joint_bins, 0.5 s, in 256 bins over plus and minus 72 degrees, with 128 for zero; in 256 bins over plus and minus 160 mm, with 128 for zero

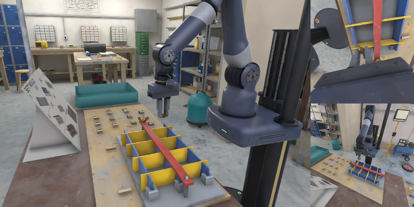R joints -6 27 105 0 49 83, 426 40 137, 0 0 -100, 97 23 0, 17. Torso joints 531. Base. Camera 664 752 434, -26 -91 -32, -96 28 1

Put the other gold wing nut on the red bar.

107 134 118 128 132 114 0 128 128 128 128
